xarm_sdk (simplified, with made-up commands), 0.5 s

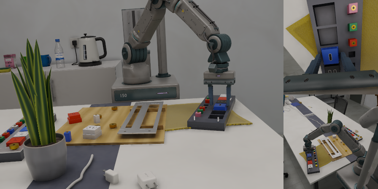R 529 340 55, 1 0 -100, -39 -92 -1, 52. Base. Camera 1643 87 355, -97 -4 -22, -3 100 -7
arm.set_servo_cartesian([528.5, 340.2, 55.2, -179.7, -0.8, -22.9])
arm.set_gripper_position(405)
base.move(0.0, 0.0, 0.0)

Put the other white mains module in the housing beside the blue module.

arm.set_servo_cartesian([560.7, 251.1, 83.7, -179.7, -0.5, -41.7])
arm.set_gripper_position(427)
